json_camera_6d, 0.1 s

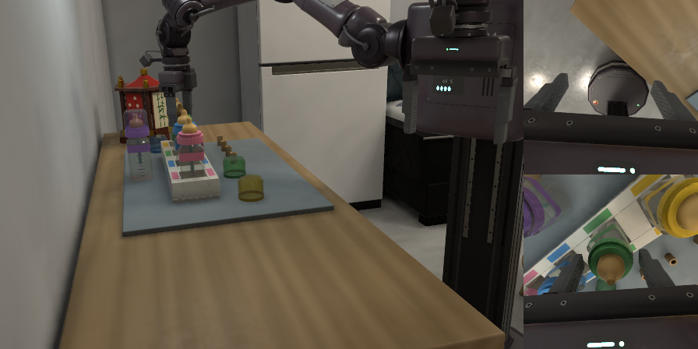R -204 -141 1272, 3 95 30, 31 -29 91, 72. L 258 -62 682, 4 95 30, -77 -16 61, 110. Base. Camera 384, -3 -95 -30
{"right": {"position": [-0.204, -0.141, 1.272], "rotation": [-0.951, -0.060, 0.302, 0.306, -0.294, 0.906], "gripper": 0.072}, "left": {"position": [0.258, -0.062, 0.682], "rotation": [-0.634, 0.253, -0.731, -0.772, -0.164, 0.614], "gripper": 0.110}, "base": [0.000, 0.000, 0.000]}

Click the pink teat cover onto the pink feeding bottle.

{"right": {"position": [-0.205, -0.165, 1.265], "rotation": [-0.951, -0.061, 0.302, 0.307, -0.294, 0.905], "gripper": 0.072}, "left": {"position": [0.258, -0.062, 0.682], "rotation": [-0.634, 0.253, -0.731, -0.772, -0.165, 0.613], "gripper": 0.110}, "base": [0.000, 0.000, 0.000]}
